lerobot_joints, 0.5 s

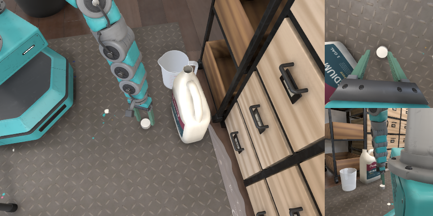R joints -6 22 -28 24 39 4 -82, 537 210 64, 20 -10 -98, -96 -23 -17, 52. Torso joints 100. Camera 815 -48 917, -27 36 -89, 82 57 -1
{"j1.pos": -6.2, "j2.pos": 21.6, "j3.pos": -27.8, "j4.pos": 23.6, "j5.pos": 39.3, "j6.pos": 4.1, "j7.pos": -82.4, "grip.pos": 65, "t1.pos": 99.5}

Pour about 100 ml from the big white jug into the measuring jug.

{"j1.pos": -21.8, "j2.pos": 20.0, "j3.pos": -23.6, "j4.pos": 29.2, "j5.pos": 33.0, "j6.pos": -4.9, "j7.pos": -81.9, "grip.pos": 65, "t1.pos": 100.5}
